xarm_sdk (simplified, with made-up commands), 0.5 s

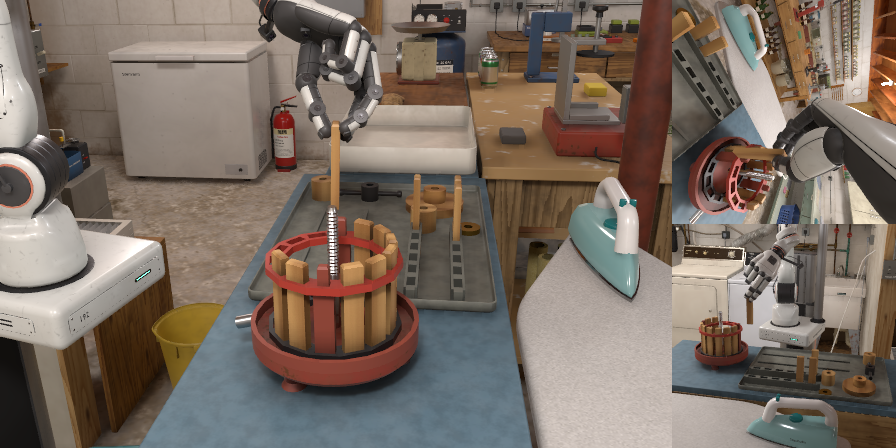R 594 67 301, 20 -56 -80, 95 32 1, 7, tips 22 51 177, 33 79 179, 9 80 178, -14 60 80, -31 60 72. Base. Camera 941 -816 538, -34 86 -38, 93 36 -2
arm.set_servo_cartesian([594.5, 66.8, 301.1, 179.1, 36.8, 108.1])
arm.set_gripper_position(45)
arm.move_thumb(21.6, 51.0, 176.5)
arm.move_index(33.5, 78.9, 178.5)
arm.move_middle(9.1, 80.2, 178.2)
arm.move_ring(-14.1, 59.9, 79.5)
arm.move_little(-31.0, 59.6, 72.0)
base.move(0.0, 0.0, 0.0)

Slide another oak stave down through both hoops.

arm.set_servo_cartesian([570.4, -44.0, 337.8, 179.0, 36.7, 111.6])
arm.set_gripper_position(0)
arm.move_thumb(22.3, 61.9, 173.2)
arm.move_index(32.9, 72.9, 176.4)
arm.move_middle(8.7, 74.8, 176.0)
arm.move_ring(-14.3, 60.3, 79.4)
arm.move_little(-30.5, 59.5, 71.9)
base.move(0.2, 0.1, 0.0)
